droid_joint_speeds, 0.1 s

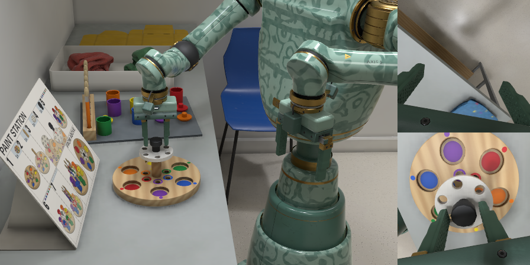R joints 51 13 -49 84 94 -136 -145, 492 -96 134, 0 1 -100, 90 -44 -1, 43. L joints 98 73 -93 113 125 -108 74, 410 370 272, 1 0 -100, 0 100 0, 110. Torso joints 396. Base. Camera 1136 1109 843, -49 -75 -45, -84 54 1

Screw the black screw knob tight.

[0.00, -0.02, 0.01, -0.03, -0.02, 0.02, -0.05, 0.75, 0.00, 0.00, 0.00, 0.00, 0.00, 0.00, 0.00, 0.00, 0.000, 0.000, 0.000, 0.00]
